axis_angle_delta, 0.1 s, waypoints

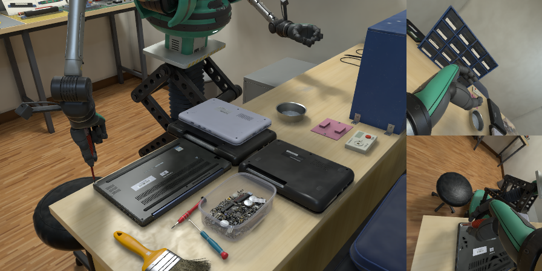R 131 -630 88, 19 -5 -98, -76 63 -18, 10, tips 16 32 124, 24 58 125, 6 56 125, -10 43 56, -22 42 51. L 363 212 207, 37 -93 -2, -93 -36 -3, 42, tips 15 -18 124, 23 -75 126, 6 -75 125, -10 -40 66, -21 -39 60. Base. Camera 765 -1092 584, -47 72 -51, 84 54 -2

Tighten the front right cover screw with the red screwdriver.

right position: 0.2 0.0 -0.2; rotation: 0.04 0.01 -1.00 15.3; gripper: 0.1; thumb: 0.2 1.6 -0.5; index: -0.2 -0.9 -0.3; middle: 0.0 -0.4 -0.2; ring: 0.0 0.0 0.0; little: 0.0 0.0 0.0
left position: 0.0 -0.1 0.0; gripper: 4.2; thumb: 0.0 0.0 0.0; index: 0.0 0.0 0.0; middle: 0.0 0.0 0.0; ring: 0.0 0.0 0.0; little: 0.0 0.0 0.0
base: 0.0 0.1 0.0
